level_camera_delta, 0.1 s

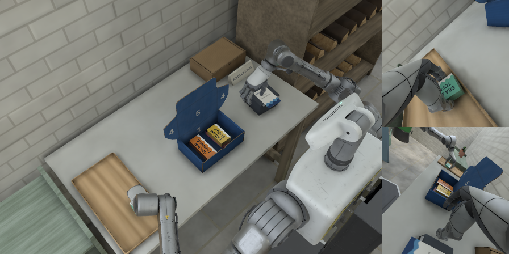R 232 1221 1048, 0 100 0, -84 0 -54, 60, tips 12 13 134, 24 89 135, 6 89 135, -12 90 131. L -252 1351 613, 0 100 0, 55 0 -84, 51, tips 13 -17 134, 25 -83 135, 7 -84 135, -12 -83 131. Base. Camera 2173, -4 81 59, 100 4 0

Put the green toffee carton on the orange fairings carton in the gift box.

R500500500t500500501i500499501m500500500r500500500 L501499500500500500485t501489498i500507499m500505499r500501500 B500500500
